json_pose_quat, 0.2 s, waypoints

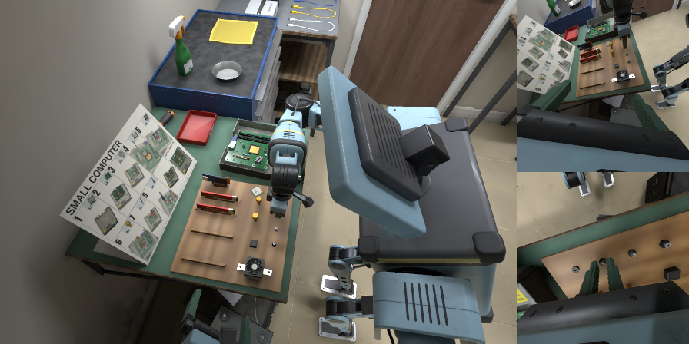R 393 -52 31, 1 1 -100, 7 100 1, 16. L 471 316 247, 14 -80 -58, -87 18 -46, 110. Base. Camera 374 424 911, 11 -57 -81, -98 -20 0
{"right": {"position": [0.393, -0.052, 0.031], "rotation": [0.004, 0.035, 0.999, 0.003], "gripper": 0.016}, "left": {"position": [0.471, 0.316, 0.247], "rotation": [0.175, 0.482, -0.748, 0.421], "gripper": 0.110}, "base": [0.000, 0.000, 0.000]}

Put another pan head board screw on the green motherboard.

{"right": {"position": [0.393, -0.052, 0.028]}}
